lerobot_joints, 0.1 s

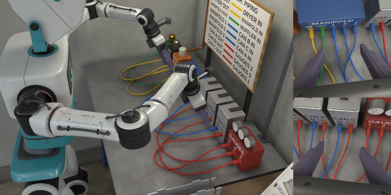R joints 98 31 -93 84 -95 68 -130, 621 -105 1032, 39 20 -90, 11 -98 -17, 80. L joints 99 57 -93 99 83 -71 53, 576 274 1031, 42 -11 -90, 12 -98 17, 80. Torso joints 393. Base. Camera 260 -977 1815, 13 78 -61, 99 -17 0
{"right_j1.pos": 97.9, "right_j2.pos": 31.0, "right_j3.pos": -93.2, "right_j4.pos": 83.7, "right_j5.pos": -94.8, "right_j6.pos": 68.2, "right_j7.pos": -129.8, "right_grip.pos": 63, "left_j1.pos": 98.5, "left_j2.pos": 56.8, "left_j3.pos": -92.7, "left_j4.pos": 99.2, "left_j5.pos": 83.0, "left_j6.pos": -71.2, "left_j7.pos": 53.1, "left_grip.pos": 63, "t1.pos": 392.9, "forward.pos": 0.0, "left.pos": 0.0, "turn_left.pos": 0.0}

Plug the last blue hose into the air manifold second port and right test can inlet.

{"done": true}
